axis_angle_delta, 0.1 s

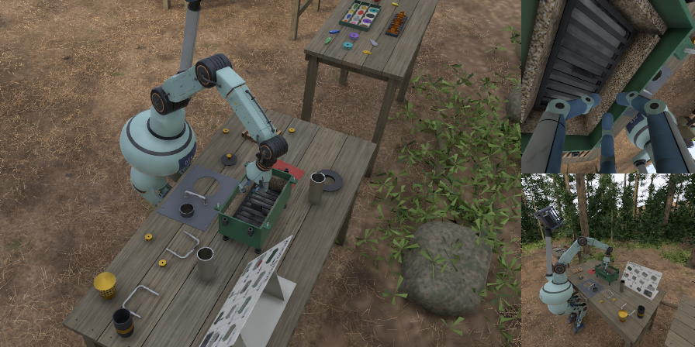R 429 -209 185, -33 0 -94, -94 -2 33, 28, tips 0 -21 146, 20 11 147, -20 10 147. Base. Camera 952 -1382 1575, -27 65 -71, 90 42 5

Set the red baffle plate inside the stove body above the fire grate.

position: 0.2 0.0 0.2; rotation: 0.33 0.94 0.09 0.1; gripper: 2.7; thumb: 0.0 0.0 0.0; index: 0.0 0.0 0.0; middle: 0.1 0.0 0.0
base: 0.0 0.0 0.0
